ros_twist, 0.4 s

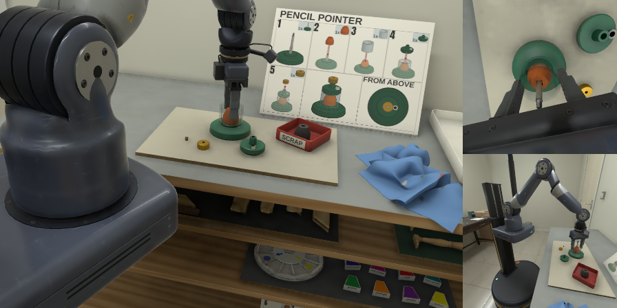R 572 93 70, -1 0 -100, -71 -71 0, 56. Base. Camera -215 -417 451, 74 47 -47, 56 -83 5

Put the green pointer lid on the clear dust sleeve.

twist: {linear: {x: 0.001, y: 0.000, z: 0.000}, angular: {x: 0.00, y: 0.00, z: 0.00}}
gripper: {position: 0.072}
cmd_vel: {linear: {x: 0.000, y: 0.000}, angular: {z: 0.000}}
